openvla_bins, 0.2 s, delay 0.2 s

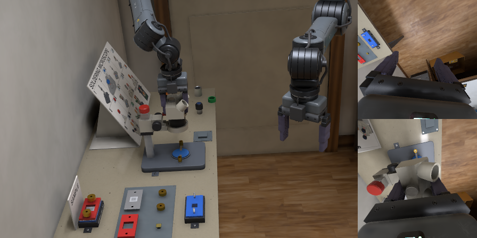R -11 -35 1728, 9 86 50, 99 -6 -9, 60. L 310 52 1291, 10 86 49, 79 23 -56, 94. Base. Camera 1027, -10 -86 -49

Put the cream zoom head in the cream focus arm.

128 131 130 128 128 128 135 128 128 128 128 128 128 255 128 128 128
